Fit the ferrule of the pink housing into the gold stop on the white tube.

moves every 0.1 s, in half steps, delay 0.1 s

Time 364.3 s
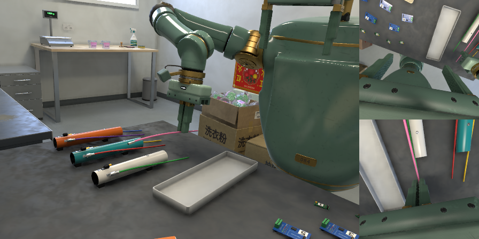C517 R498570440490599488427501568003e484497513 L553508396500600500422499562110e618467368

R476556511499502502500
R488554503501502502500
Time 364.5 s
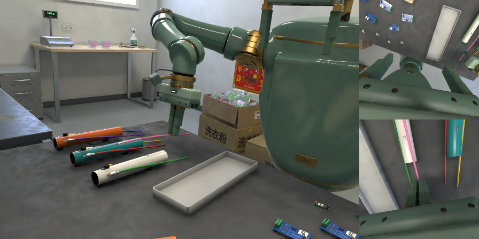C517 R496574441489599488427501569003e483500514 L553508396500600500422499562110e618467368

R494544500e496502485
R498530499e498490484
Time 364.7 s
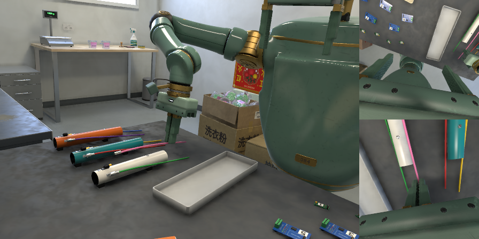C517 R495580441488599488428500569003e483500513 L553508396500600500422499562110e618467368

R500518500e499488490
hold
